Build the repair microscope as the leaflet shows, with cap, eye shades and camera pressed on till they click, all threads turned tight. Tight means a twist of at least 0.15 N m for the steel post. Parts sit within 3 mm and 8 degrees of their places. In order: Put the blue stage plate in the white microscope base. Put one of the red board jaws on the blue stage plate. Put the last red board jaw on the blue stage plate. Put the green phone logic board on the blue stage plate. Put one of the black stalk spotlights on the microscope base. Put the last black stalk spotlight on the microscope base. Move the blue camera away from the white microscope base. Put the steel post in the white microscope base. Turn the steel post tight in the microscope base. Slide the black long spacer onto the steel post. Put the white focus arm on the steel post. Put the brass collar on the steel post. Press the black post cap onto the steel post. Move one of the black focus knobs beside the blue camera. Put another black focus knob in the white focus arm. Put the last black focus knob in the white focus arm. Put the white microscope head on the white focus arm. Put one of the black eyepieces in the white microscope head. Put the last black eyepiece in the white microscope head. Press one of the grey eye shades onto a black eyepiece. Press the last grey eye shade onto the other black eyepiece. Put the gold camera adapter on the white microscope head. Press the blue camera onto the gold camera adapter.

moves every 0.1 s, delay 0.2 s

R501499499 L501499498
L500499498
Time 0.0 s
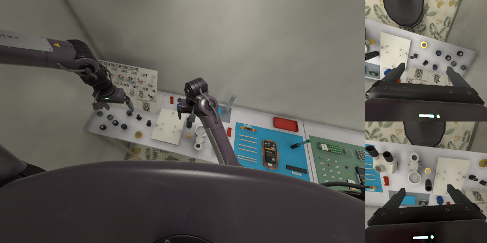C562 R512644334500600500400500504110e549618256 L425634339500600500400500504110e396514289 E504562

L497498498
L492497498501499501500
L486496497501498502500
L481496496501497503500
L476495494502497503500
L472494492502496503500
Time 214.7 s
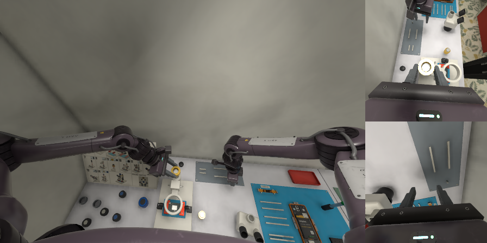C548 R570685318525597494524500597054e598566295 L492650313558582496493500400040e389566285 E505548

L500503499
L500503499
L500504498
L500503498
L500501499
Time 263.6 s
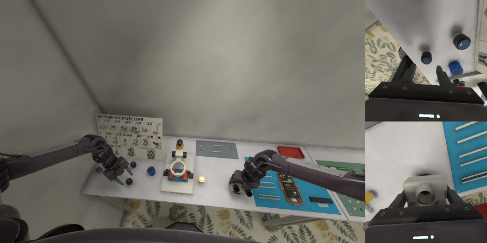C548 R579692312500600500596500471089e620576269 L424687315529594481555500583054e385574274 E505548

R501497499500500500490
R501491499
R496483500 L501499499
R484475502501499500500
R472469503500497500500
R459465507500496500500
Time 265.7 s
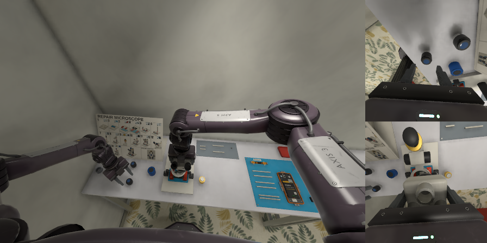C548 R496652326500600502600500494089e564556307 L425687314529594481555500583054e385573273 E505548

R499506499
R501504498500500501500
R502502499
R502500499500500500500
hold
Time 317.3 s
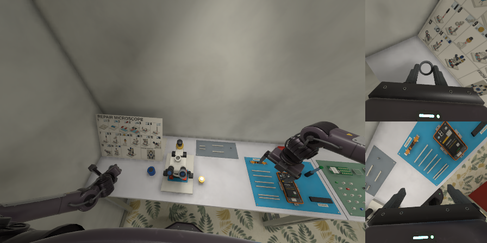C548 R607653317501600501567500426109e631551255 L404681327464566566573476563037e380581252 E505548

L542476488510499500500
L533481490507500500500e520530496
L530484492507501500500e520530481
L532483491507501500500e525535459
L536480488506500499500e533536444
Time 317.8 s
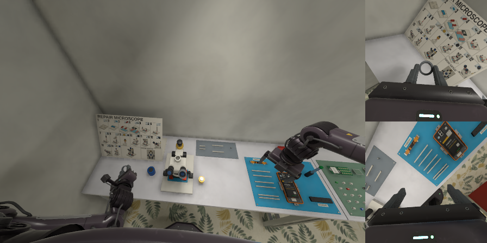C548 R607653317501600501567500426109e631551255 L427668321465553577573464558037e390598249 E505548

L538478486506500500500e541532443
L543475485507500500500e548527449
L548474484507500500500e553523455
L551474483506500500500e558516456
L551475483504501499500e561508456
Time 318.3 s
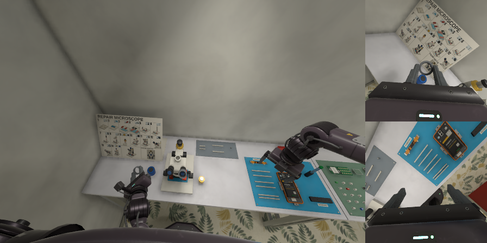C547 R607653318501600501567500426109e630551256 L452655315465544583573457553037e414614222 E505548

L549477483503501499500e561499459
L546479484e558493464
L540482486502500500500e550489471
L532487489e541487477
L522495496501501499500e527492489
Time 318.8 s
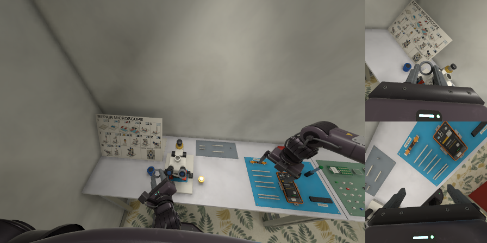C547 R607654318501600501567500426109e630551256 L476644308466540585573454551037e446613201 E505548

L511503503
L503506505
L500506504
L500505503500500500500
L500503502
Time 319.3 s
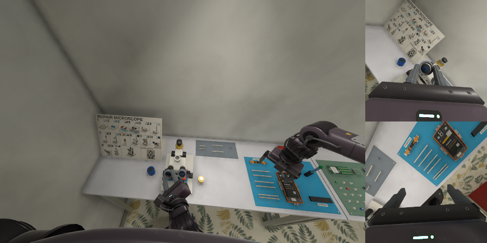C547 R607654318501600501567500426109e630551256 L485643308466539586573453550037e453612200 E505548

hold
hold
hold
hold
hold
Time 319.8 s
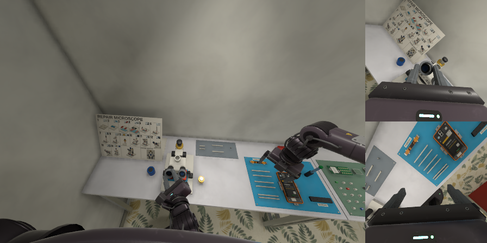C547 R607653318501600501567500426109e630551256 L485644309466539586573453550037e454612200 E505548

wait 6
L497500499
hold
hold
hold
hold
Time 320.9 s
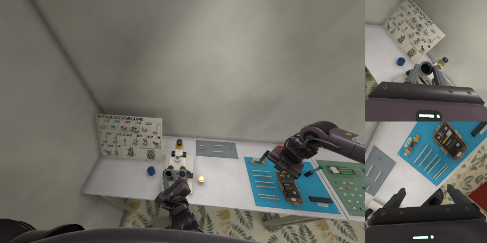C547 R607654318501600501567500426109e630551256 L485645309466539586573453550037e453612200 E505548

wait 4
L499500498503500500500e502498498
L499501497507500499500e501496494
L499501496509500499500e501495493
L499502497509500500500e501498497
L499503499508500500500
L499503501506500499500
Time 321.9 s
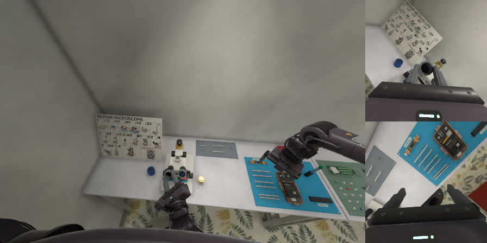C547 R607654318501600501567500426109e630551256 L485645308466529590573448544037e453610198 E505548

L499503502
hold
L499500500
L499499500
L499498502
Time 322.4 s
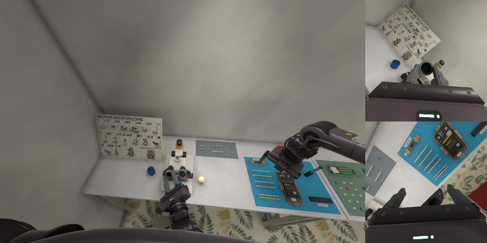C547 R607654318501600501567500426109e630551256 L485647308466524591572445542037e453611199 E505548

L499496503
L499496503
L499497502
L499498503498500500500
L500499502496500501500
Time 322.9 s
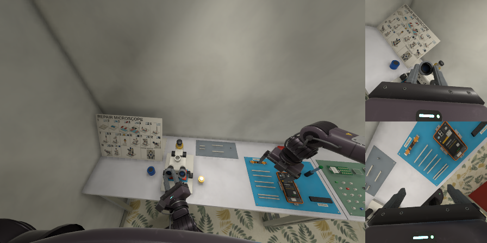C547 R607653318501600501567500426109e630551256 L485646310466525591572445542037e454611200 E505548

L500500502494501501500e502502503
L500501501492501500500e500503505
L499502500492500500500e501504507
L499503500494500500500
L499503500496500500500
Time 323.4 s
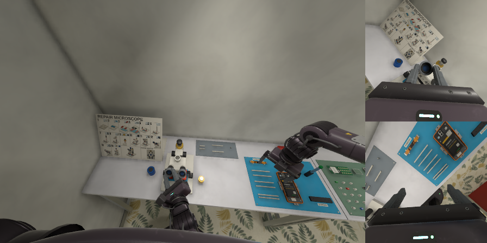C547 R607654318501600501567500426109e630551256 L485646311466536587573452549037e454612201 E505548

hold
L499502500499500500500
hold
hold
L499504502
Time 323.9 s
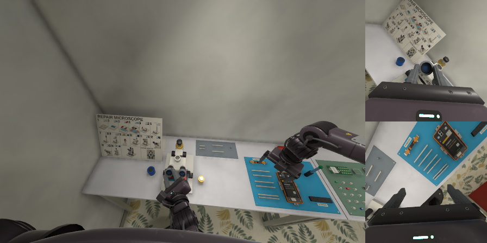C547 R607654318501600501567500426109e630551257 L485647311465539585573453550037e455613202 E505548

L499507504
L499509506e499506509
L499511508e497507512
L499512509e498505509
L500512509
L500512509
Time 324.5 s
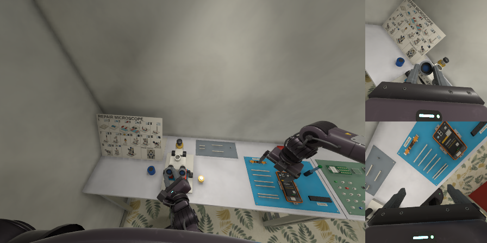C547 R607653319501600501567500426109e630551259 L485647313465537586572453550037e454614206 E505548

hold
L499508506
L499506504e502497495
L499504502
L499502501
